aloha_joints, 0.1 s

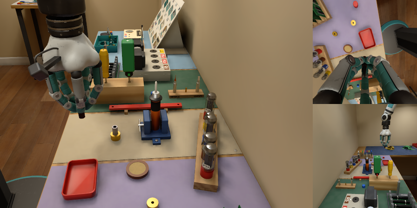R joints 43 33 118 0 28 -144, 394 -306 220, 0 0 -100, -20 98 0, 7, tips 0 -12 147, 10 -4 147, 6 8 147, -7 9 146, -12 -4 147. Torso joints 869. Base. Camera 450 -775 506, 19 82 -54, 98 -22 2
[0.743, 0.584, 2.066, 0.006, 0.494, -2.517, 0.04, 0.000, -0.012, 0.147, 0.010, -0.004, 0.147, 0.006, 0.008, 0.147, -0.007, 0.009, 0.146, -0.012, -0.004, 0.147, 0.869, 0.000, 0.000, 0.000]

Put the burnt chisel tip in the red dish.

[0.788, 0.696, 2.046, 0.008, 0.402, -2.476, 0.00, 0.000, -0.001, 0.141, -0.005, 0.001, 0.138, -0.005, -0.006, 0.137, 0.001, -0.004, 0.137, 0.004, 0.001, 0.137, 0.869, 0.000, 0.000, 0.000]
